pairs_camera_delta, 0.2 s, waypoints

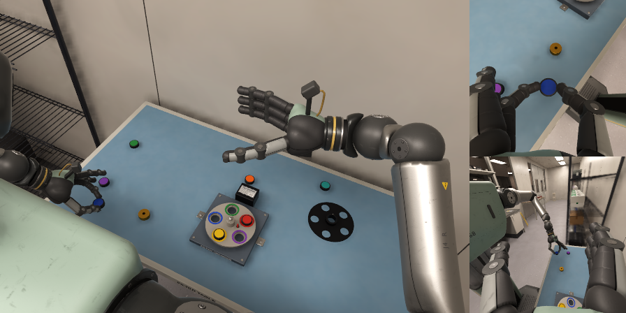R 9 -54 645, -98 -9 16, 17 -72 67, 126, tips 0 -75 145, 23 74 147, 0 74 147, -23 74 147. L -388 124 1011, 61 43 66, 17 75 -64, 25, tips 0 23 145, 23 -87 141, 0 -19 146, -23 -88 140. Base. Camera 929, 4 -66 -75

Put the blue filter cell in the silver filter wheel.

R: position x=+0 y=+0 z=+0 | L: position x=+49 y=-6 z=-10 rotation rx=-0.1 ry=+1.0 rz=+1.0 grip=-15 thumb thumb_x=+0 thumb_y=-7 thumb_z=-2 index index_x=+0 index_y=+4 index_z=+2 middle middle_x=+0 middle_y=+9 middle_z=-3 ring ring_x=+0 ring_y=+6 ring_z=+4 | base forward=+0 left=+0 turn_left=+0.0
